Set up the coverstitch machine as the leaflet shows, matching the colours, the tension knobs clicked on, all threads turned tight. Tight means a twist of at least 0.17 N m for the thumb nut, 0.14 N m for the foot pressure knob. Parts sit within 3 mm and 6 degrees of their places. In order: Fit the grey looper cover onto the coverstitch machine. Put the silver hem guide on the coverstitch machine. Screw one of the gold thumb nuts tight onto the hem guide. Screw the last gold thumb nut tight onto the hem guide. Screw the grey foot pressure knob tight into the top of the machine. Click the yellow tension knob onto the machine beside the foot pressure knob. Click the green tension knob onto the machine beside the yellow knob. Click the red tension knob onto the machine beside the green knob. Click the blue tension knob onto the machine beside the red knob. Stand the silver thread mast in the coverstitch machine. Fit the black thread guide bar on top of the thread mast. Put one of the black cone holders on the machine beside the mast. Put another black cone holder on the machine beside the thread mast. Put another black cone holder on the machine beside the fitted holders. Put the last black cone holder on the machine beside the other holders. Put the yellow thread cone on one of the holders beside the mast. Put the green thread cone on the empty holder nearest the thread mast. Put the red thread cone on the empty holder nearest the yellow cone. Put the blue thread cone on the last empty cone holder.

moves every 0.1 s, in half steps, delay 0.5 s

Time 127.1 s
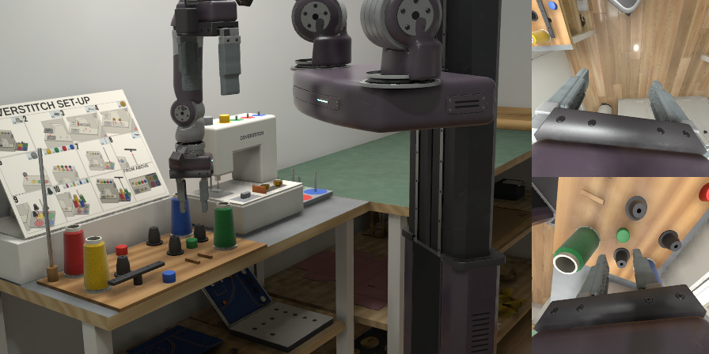C513 R454613648501600500401501511039e466487646 L477525523500600500563500422094e530424536

hold
hold
hold
hold
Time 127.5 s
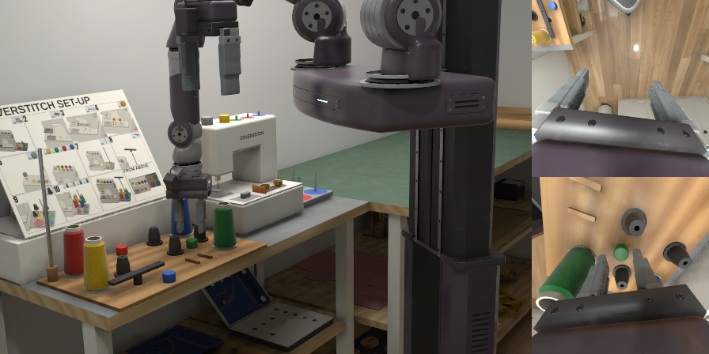C513 R453620646500600499401500514039e465494644 L478525523500600500563500422094e530424536

hold
R502498501
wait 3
R502510501
R502522501502500501500
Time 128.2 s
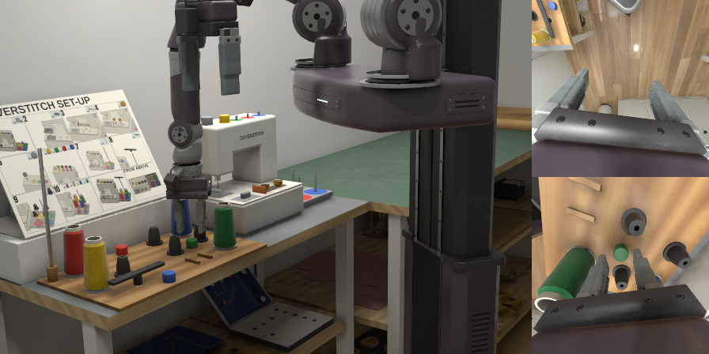C513 R453620646500600499401500514039e465494645 L478525523500600500563500422094e530424536

R502528501e503530499 Le499500497
R500526500
R502518501
R503510499
R503504499
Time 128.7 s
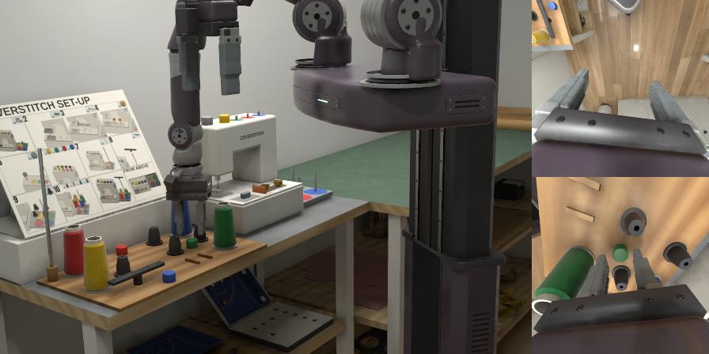C513 R452623646500600500401500514039e464496645 L478525523500600500563500422094e530424536

hold
hold
R502498501500500500461
hold
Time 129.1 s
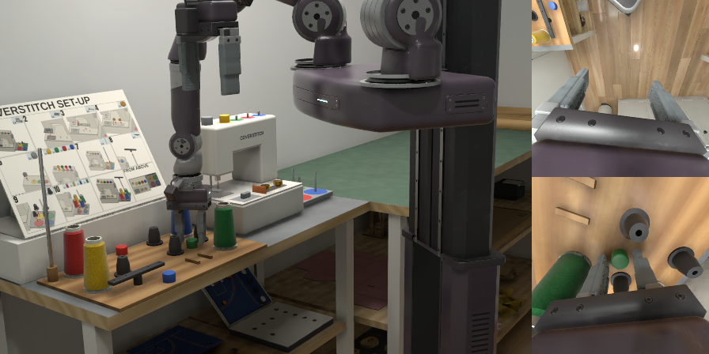C513 R452627646500600500401500514039e465501644 L478525523500600500563500422094e530424536

hold
hold
hold
hold
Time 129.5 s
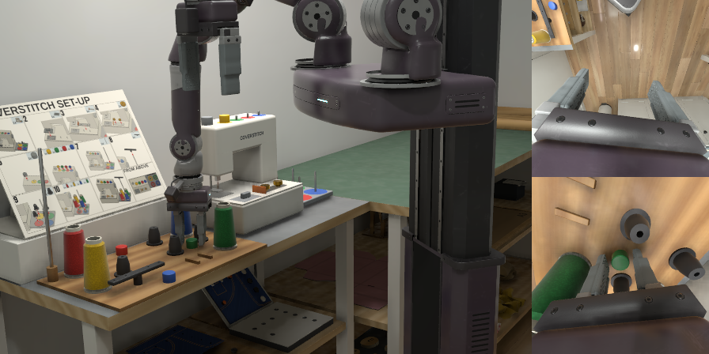C513 R452627646500600500401500514039e465501644 L478525523500600500563500422094e530424536

R504474501e513478501 Le500500500
R507448505e520452503 Le501500498
R516422515500498500500
R522408526
R527400536500496500500
R533398543500494500500
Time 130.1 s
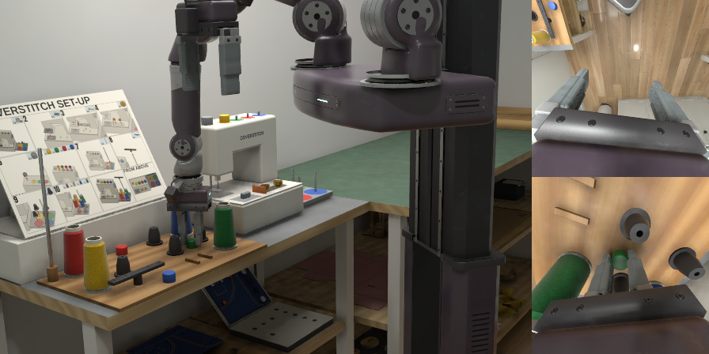C513 R453627647500600500401500514025e466500644 L478526523500600500563500422094e530424536

R534400545499494497500
R536400546499494497500
R535402548501494498500
R537402549501496498500
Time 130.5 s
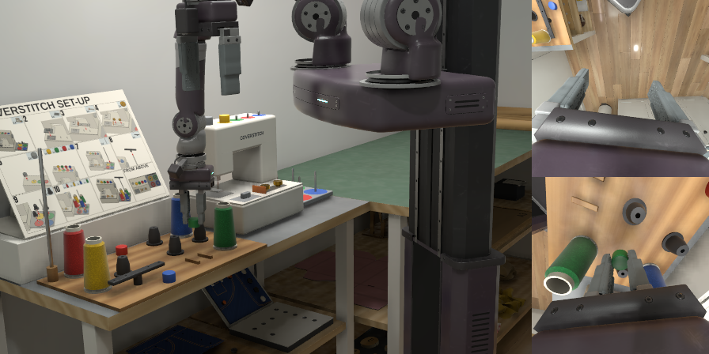C513 R455610651499600500401499513025e472482648 L478526523500600500563500422094e530424536

R537404549501496498500
R537404553501494498500
R536410561501494498500
R535418571501494498500
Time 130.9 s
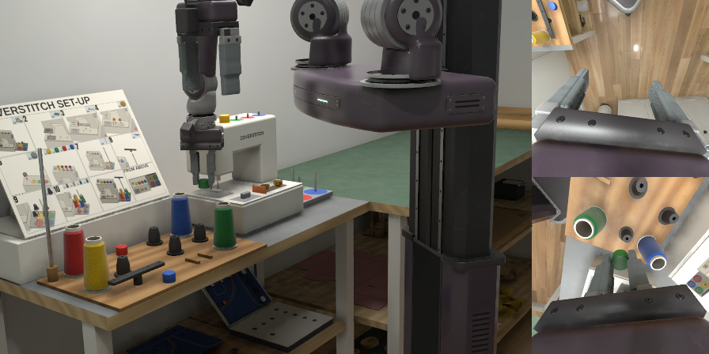C513 R462589660498600500400498508025e483463653 L478525523500600500563500422094e529424536

R532432585
R529446597501496496500
R524462604501494496500
R522474609501494498500
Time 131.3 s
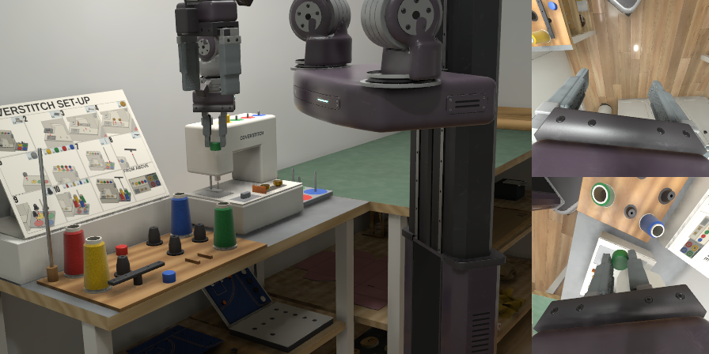C513 R469569671498600500400498504025e497447655 L478525523500600500563500422094e529424536

R518492603501496498500
R516506592503496499500
R511518566
R508524540
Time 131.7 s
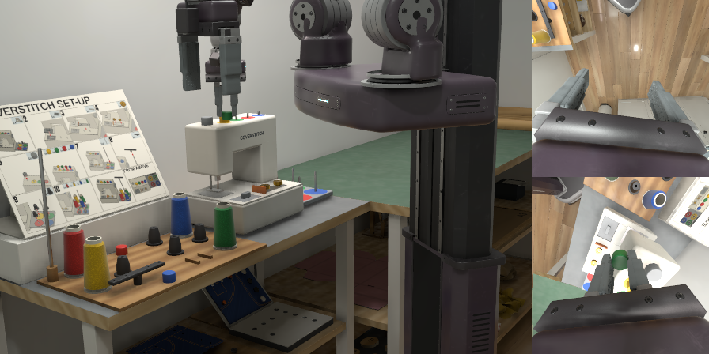C513 R475556689499600500400499501025e505443661 L478525523500600500563500422094e529424536

R504516517
hold
hold
hold
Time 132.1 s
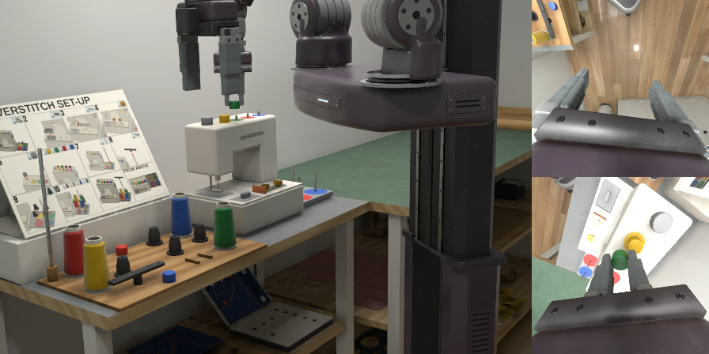C513 R478555710499600499400499497025e504447672 L478525524500600500563500422094e530424536

hold
R500502500
R498504499
R498506499
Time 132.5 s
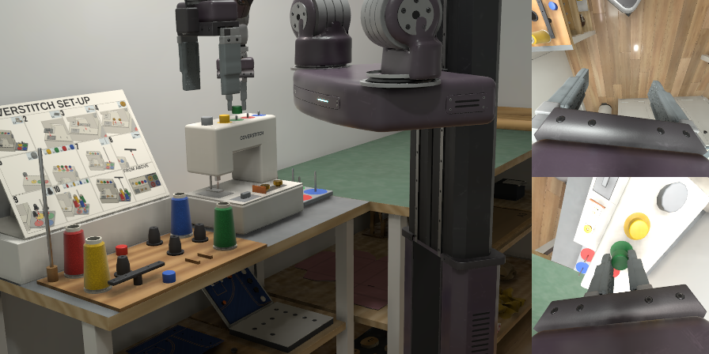C513 R479558713500600500400500497025e504449674 L478525523500600500563500422094e530424536

R501508498
R501510496
R501510496
R503510499
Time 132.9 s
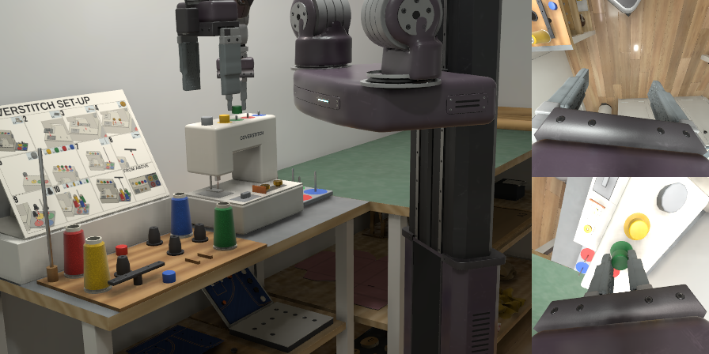C513 R479559713500600500400500497025e504450674 L478525524500600500563500422094e529424536

R503510499
R503510499
R501510498
R501514498
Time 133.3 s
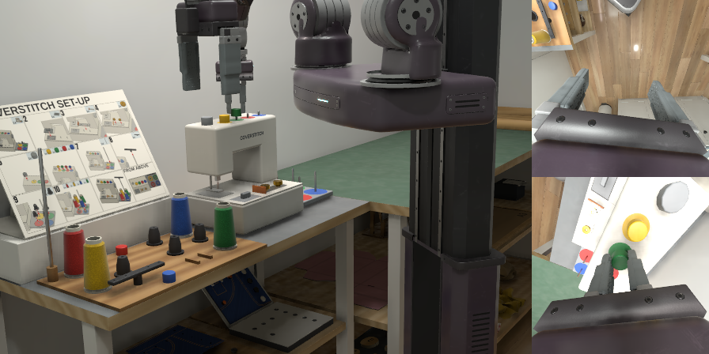C513 R478561713500600500400500497025e503451675 L478525523500600500563500422094e529424536

R501520498498500499500
R501524498
R501528498
R499502504500500500500
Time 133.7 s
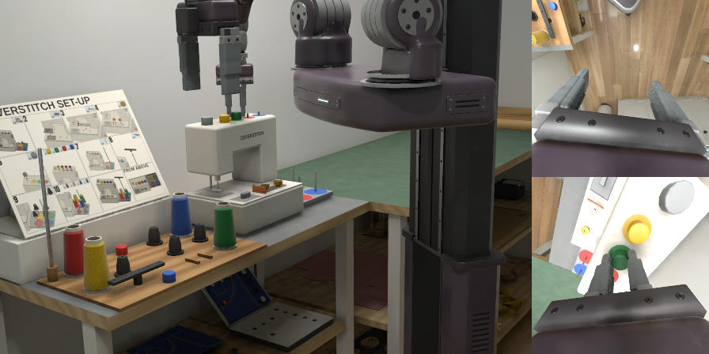C513 R478562713499600500400499497025e502452675 L478525523500600500563500422094e529424536

R500500500498500499500
hold
hold
hold
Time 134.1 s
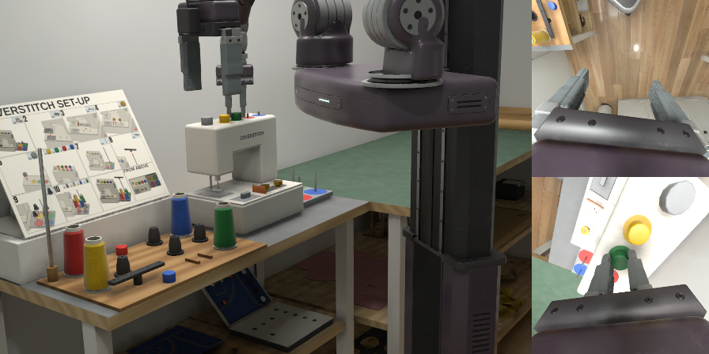C513 R478563713499600501400499497025e502453676 L478526523500600500563500422094e529424536

hold
R500500500500500500510
R501500498
hold
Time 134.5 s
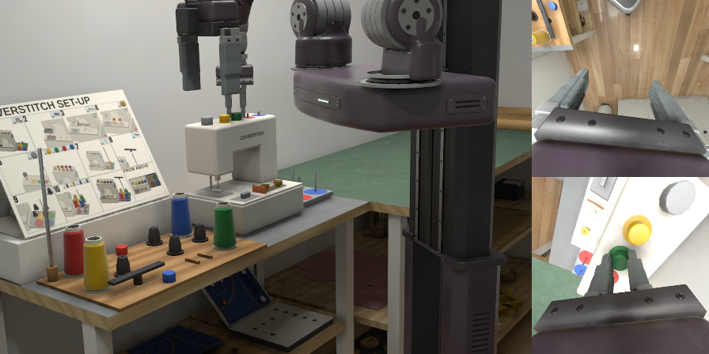C513 R478563713500600500400500497025e502452676 L478525524500600500563500422094e530424536

hold
hold
hold
hold
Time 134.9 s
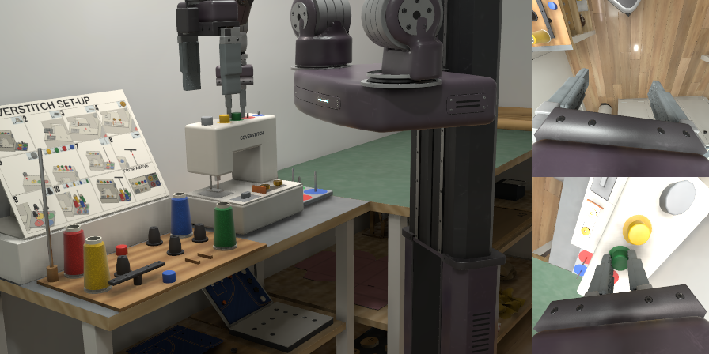C513 R478563713500600500400500497035e502452676 L478525523500600500563500422094e530424536

R503498497
hold
hold
R503494499
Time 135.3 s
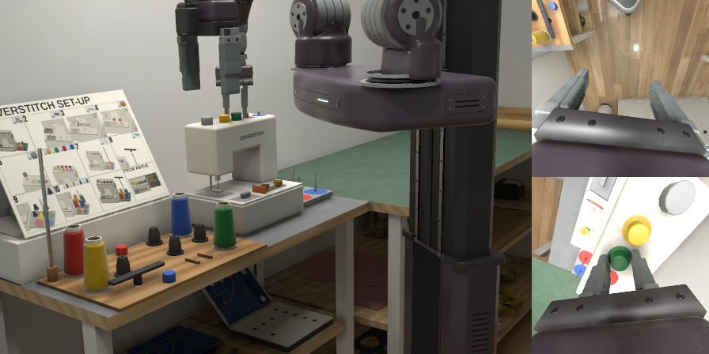C513 R478563713500600500400500497035e502452676 L478525523500600500563500422094e530424536

R503478497
R500464494
R493460484500498500500
R484466470500496500504
R469476447500490500500
R455484427498484499500
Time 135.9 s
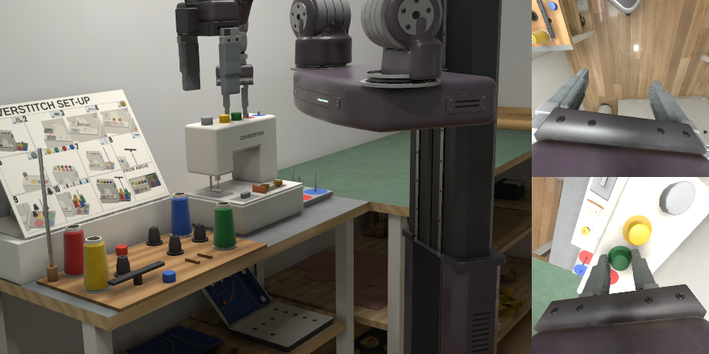C513 R478562713500600500400500497035e503451675 L478525524500600500563500422094e530424536

R448494413498480499500
R442504407499478502500
R440518406499476502500
R441530409497474501500
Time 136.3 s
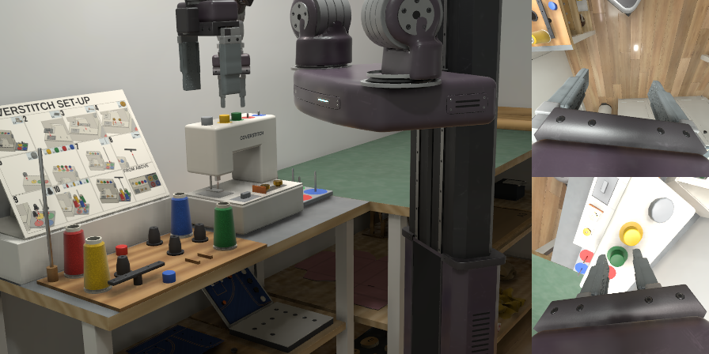C513 R474555707500600500400500494039e503446669 L478525524500600500563500422094e530424536

R440544417497474501500
R439556425499476502500
R441568430499476502500
R442572435499474502500
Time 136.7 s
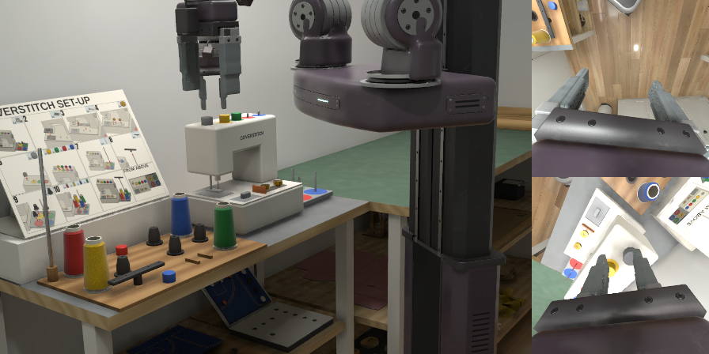C513 R462556688500600500402500478039e497445660 L478525523500600500563500422094e530424536

R443574437499474502500
R445576438499476502500
R446576439499476502500
R446578439499474504500
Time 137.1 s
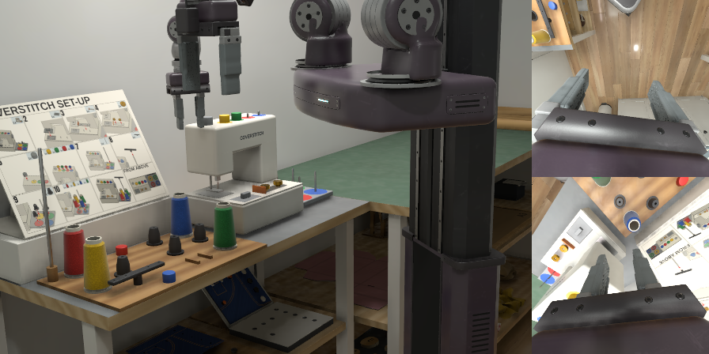C513 R449567672500600500408501461039e485453655 L478525523500600500563500422094e530424536

R444578440499474504500
R444578440499474502500
R444580440499474502500
R448580441499476502500
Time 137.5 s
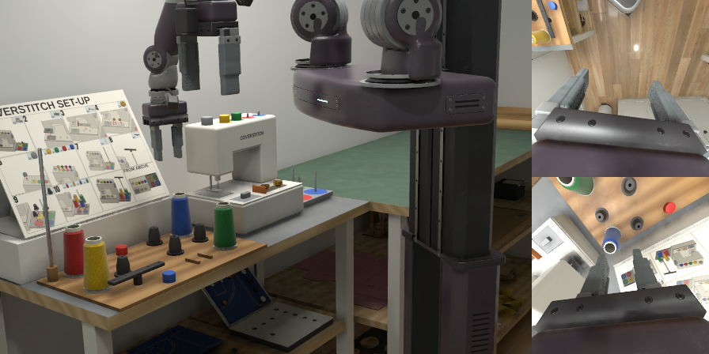C513 R435585658501600500418501443039e471467649 L478525523500600500563500422094e530424536

R451582445499478504500
R458578454499482504500
R472566468499488502500
R485548483499494502500
